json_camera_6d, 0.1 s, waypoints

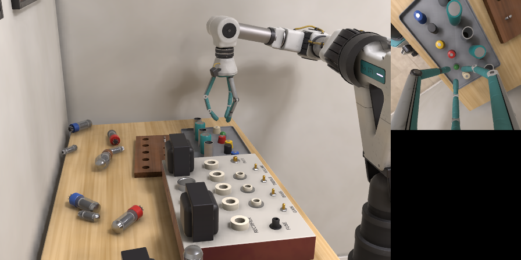R 94 -43 1559, 1 94 34, -55 -28 79, 33, tips 0 -23 199, 20 11 200, -20 12 200. Base. Camera 570, -1 -94 -34
{"arm": {"position": [0.094, -0.043, 1.559], "rotation": [-0.834, 0.194, -0.516, -0.551, -0.281, 0.785], "gripper": 0.033, "thumb": [0.000, -0.023, 0.199], "index": [0.020, 0.011, 0.200], "middle": [-0.020, 0.012, 0.200]}, "base": [0.000, 0.000, 0.000]}

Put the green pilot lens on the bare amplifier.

{"arm": {"position": [0.093, -0.001, 1.573], "rotation": [-0.835, 0.199, -0.512, -0.549, -0.280, 0.787], "gripper": 0.033, "thumb": [0.000, -0.023, 0.200], "index": [0.020, 0.011, 0.200], "middle": [-0.020, 0.011, 0.200]}, "base": [0.000, -0.001, 0.000]}
